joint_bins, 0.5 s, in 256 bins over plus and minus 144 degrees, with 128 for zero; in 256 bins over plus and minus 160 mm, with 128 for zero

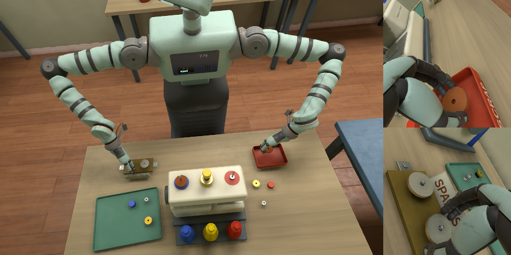R joints 27 95 -50 125 55 -29 42, 404 -324 30, 0 0 -100, 87 50 0, 46, tips 13 10 104, 20 68 105, 5 69 105. L joints 28 85 -36 117 118 -52 -35, 400 284 57, 0 0 -100, -29 96 0, 32, tips 13 -17 104, 21 -61 105, 5 -61 105. Torso joints 187. Base. Camera 817 -31 903, -55 -1 -83, 7 100 -6

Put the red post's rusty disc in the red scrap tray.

128 128 128 128 128 128 128 145 128 128 128 128 128 128 128 128 128 127 127 127 127 127 128 128 53 128 128 128 128 128 128 128 128 128 128 128 128 128
